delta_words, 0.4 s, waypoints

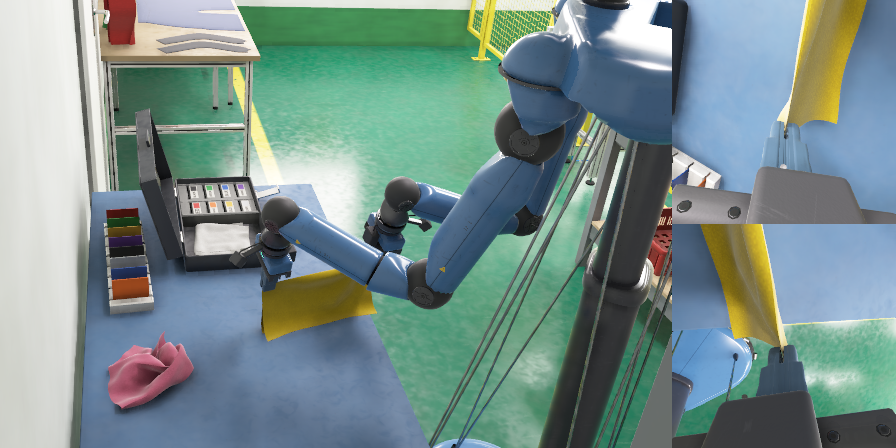R 163 983 1543, -18 95 26, -42 -32 85, 2. L -70 983 1429, -10 95 30, 42 32 -85, 2. Base. Camera 1102, 4 50 87, 100 -8 0

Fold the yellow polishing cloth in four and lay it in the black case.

R right 8 down 22 away 28 tipnear 2 cw 5 tipright 2 open 2 L left 2 down 21 away 46 tipaway 0 open 2 B500500499
